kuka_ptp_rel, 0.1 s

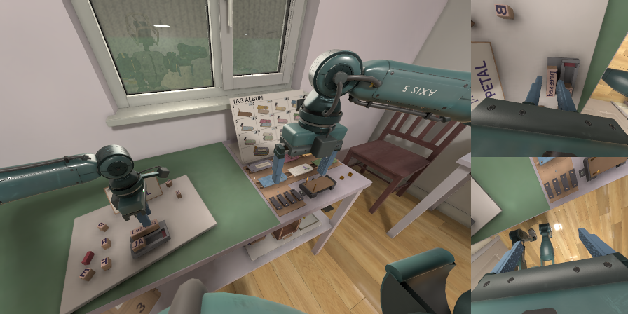R joints 120 61 -97 124 -67 97 -116, 346 -231 251, 0 0 -100, 0 -100 0, 110. L joints 93 43 -102 106 90 -80 -17, 441 174 77, -1 0 -100, -98 -18 1, 29. Torso joints 295. Base. Camera 114 -20 499, 79 -19 -59, -23 -97 0

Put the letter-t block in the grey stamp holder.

R: PTP_REL {A1 0.00, A2 0.04, A3 0.00, A4 0.05, A5 -0.01, A6 -0.02, A7 0.01}
L: PTP_REL {A1 -0.61, A2 -3.35, A3 0.64, A4 -6.63, A5 0.64, A6 -0.28, A7 -9.14}
SET_base({forward 0.3, left -0.2, turn_left -0.01})
